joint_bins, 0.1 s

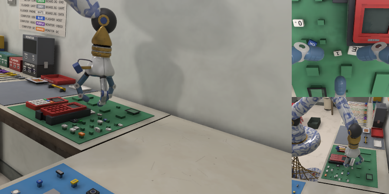R joints -9 44 -48 98 38 56 -109, 496 -207 897, -1 -1 -100, 57 82 -1, 50, tips 0 -33 134, 28 16 134, -29 16 133. Torso joints 519. Base. Camera -84 -678 1122, 86 45 -24, 49 -86 13

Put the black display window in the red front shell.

137 138 131 107 129 138 131 89 128 128 128 128 128 128 128 128 128 128 128 128 128
